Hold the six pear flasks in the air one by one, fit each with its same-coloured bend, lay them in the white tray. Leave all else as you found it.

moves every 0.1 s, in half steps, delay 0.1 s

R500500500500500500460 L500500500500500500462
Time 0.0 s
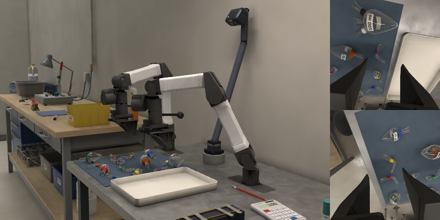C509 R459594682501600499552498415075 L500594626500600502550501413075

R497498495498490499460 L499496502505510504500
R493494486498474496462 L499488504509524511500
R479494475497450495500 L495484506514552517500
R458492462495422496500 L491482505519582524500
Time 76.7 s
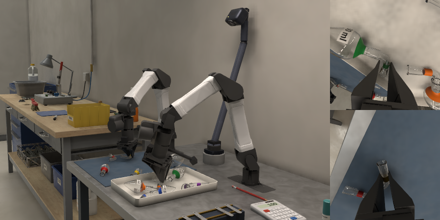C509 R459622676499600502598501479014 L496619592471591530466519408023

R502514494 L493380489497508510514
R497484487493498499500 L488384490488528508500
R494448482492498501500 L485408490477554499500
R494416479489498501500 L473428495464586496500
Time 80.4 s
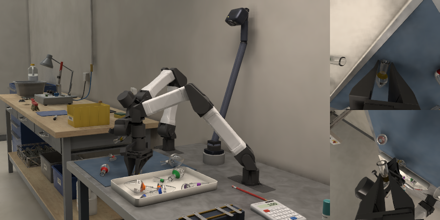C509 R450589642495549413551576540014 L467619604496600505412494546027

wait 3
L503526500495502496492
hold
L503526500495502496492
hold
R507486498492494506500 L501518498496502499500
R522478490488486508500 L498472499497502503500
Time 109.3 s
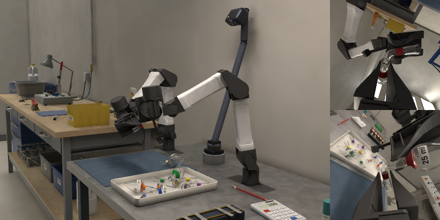C509 R476573628531518407464411471023 L478561632471501596406518471018

R496496507500502503500
R493484520498500506500
R488472537495498509500
R482466553
R481464560495498509540 L497482497502498504500
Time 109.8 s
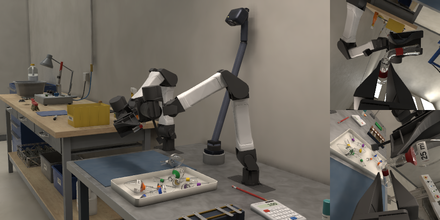C509 R474573630529519406464411471023 L478561632471501596406518471018

R471472547506508508540 L480494486502490488500
R457486529520524507539 L459508474502480473500
R440500515541542503500 L433520459503462450500
R423514511561560505500 L407534446505446429500
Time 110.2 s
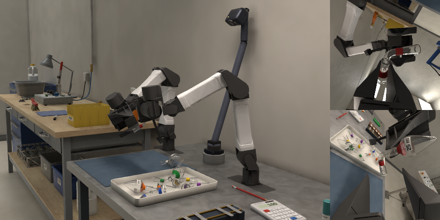C509 R468570636521524405464412470075 L476561631467503594409524467018

R418528523577570505500 L394556430506430406500
R422540544587572505500 L395576420507418389500
R438546565587566505500 L405594408505410379500
R454548579583556504500 L420604396502406374500
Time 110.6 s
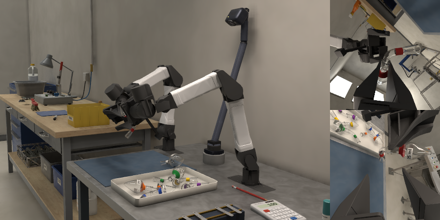C509 R457571637493552415455422456075 L462566622444517581437555445018

R474542578570544504500 L445614386497402372500
R487532568556532502500 L469620378493400371500
R497520550539520504500 L503624372489400370500
L532624368483400371500
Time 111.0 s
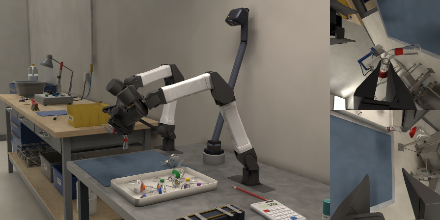C509 R453576645481571433447435446075 L453576610433545558489572431018

R500496521 L563620365476402373500
L589614369471406379500
R501482508 L603604380468416389500
L607596394467428402500
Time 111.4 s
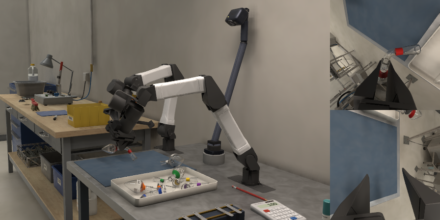C509 R453579647479577439444440443075 L458590591450584523557552436018

L589596416473444423500
L568596434478458442500
L547586456
L532572472
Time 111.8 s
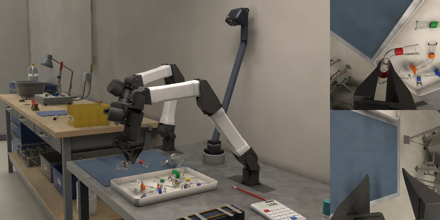C509 R453579648479577440444440443075 L467600583472596507580527446018

L524558484
hold
hold
hold
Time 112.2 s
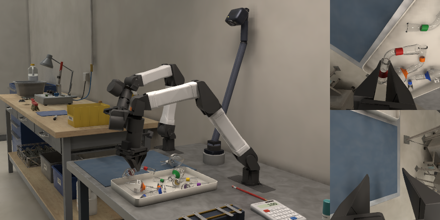C509 R453579648479577440444440443075 L471606582480598504584519449018

hold
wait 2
L500518497489496491500
L503518503480496486500
L503522505471496481500
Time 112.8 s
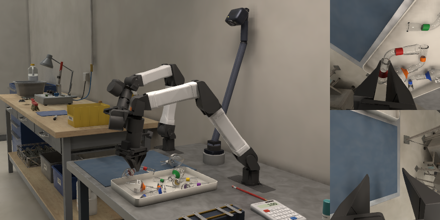C509 R453579648479577440444440443075 L471606581479598503584519449018

L505526504468494479500
L506544502473496483500
L508564494
L510570485
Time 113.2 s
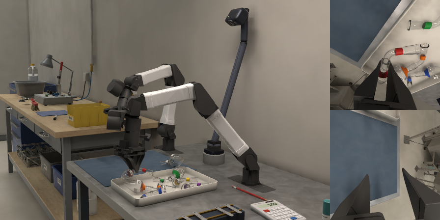C509 R453579648479577440444440443075 L470608583485598491585508447018

L510572482491496492500
L504566485
L496554486
L492542488
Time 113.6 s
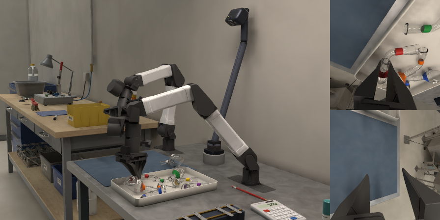C509 R453579648479577440444440443075 L472615582489599488585503448018

L491532489496498502510
L493528489496500499509
L496526492
hold
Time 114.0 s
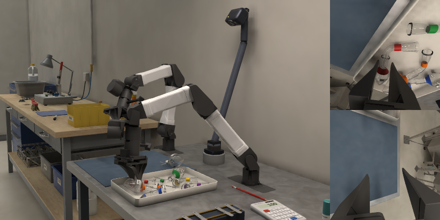C509 R453579648479577440444440443075 L471617581488598487585504448027

L500518494497498497500
L497474497497498503500
L493428502496496507500
L496392505
L499366504498494509540
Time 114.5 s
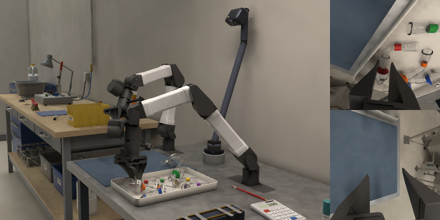C509 R453579648479577440444440443075 L471615581488598487585504448027

L515366504504488508540
L545382506513476503540
L580398510527456499523
L604408516539434497500
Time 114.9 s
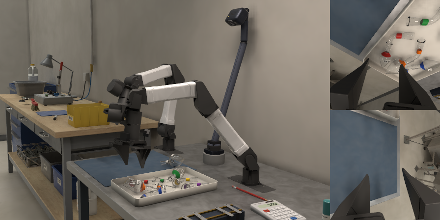C509 R453579648479577440444440443075 L471600581483598487588509452074

L613418514547422497500
L608430515547420497500
L580444520540430499500
L553458524533446499500
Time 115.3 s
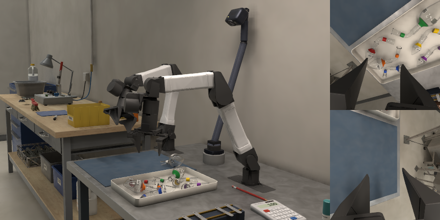C509 R453579648479577440444440443075 L485589581485599499598515484075

L532472521524462499500
hold
hold
hold
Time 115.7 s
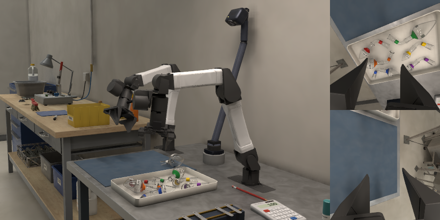C509 R453579648479577440444440443075 L489586584485599506599515502075

hold
hold
hold
hold
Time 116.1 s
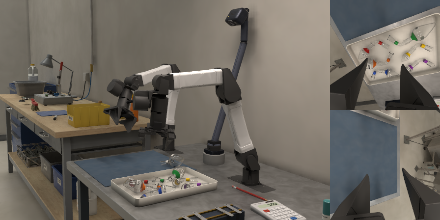C509 R453579648479577440444440443075 L489586584485599507599515504075

hold
hold
hold
hold
